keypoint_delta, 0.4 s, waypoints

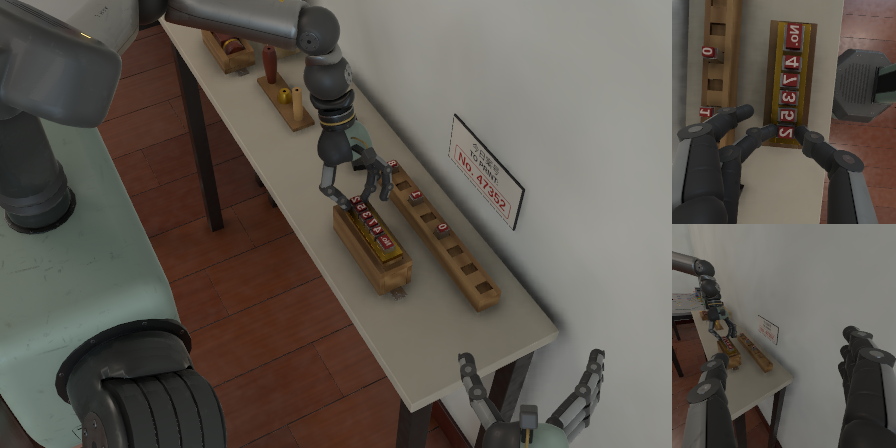R 219 847 477, 21 7 97, 96 -20 -19, 126, tips 0 -75 145, 23 74 147, 0 74 147, -23 74 147. L 23 1071 946, 19 94 -28, -88 4 -48, 18, tips 0 21 146, 23 -42 147, 0 -15 147, -23 -42 147. Base. Camera 1989, -1 77 64, 100 1 0

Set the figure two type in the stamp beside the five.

R499500500500500501500499501 L500500500472501485528498516t500523498i500500500m500486499r500500500 B500500500
